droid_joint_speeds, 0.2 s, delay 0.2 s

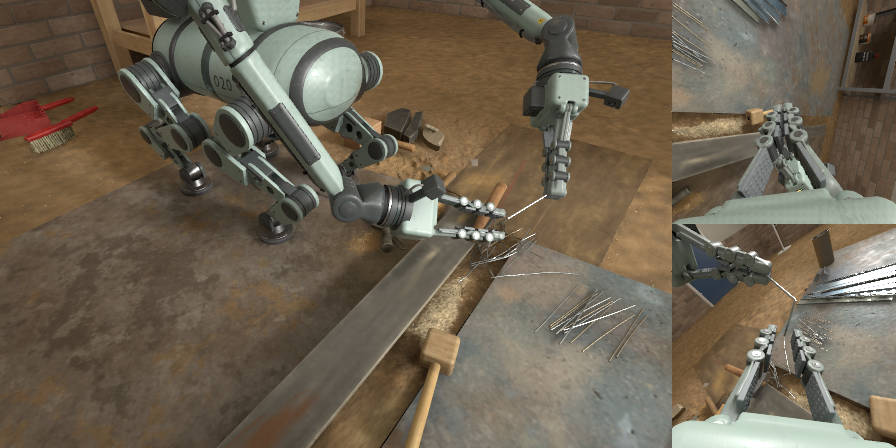R joints 53 23 -125 48 -101 -43 51, 660 -90 247, 68 67 -28, 38 -66 -65, 24. L joints 47 10 -56 43 -90 39 -148, 723 -43 318, 36 -68 -63, 36 -52 77, 1. Torso joints 52. Camera 789 -620 644, -51 59 -62, 77 64 -2

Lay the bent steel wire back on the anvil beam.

[0.00, 0.00, 0.00, 0.00, 0.00, 0.00, 0.00, 1.00, 0.00, 0.00, 0.00, 0.00, 0.00, 0.00, 0.00, 1.00, 0.000]
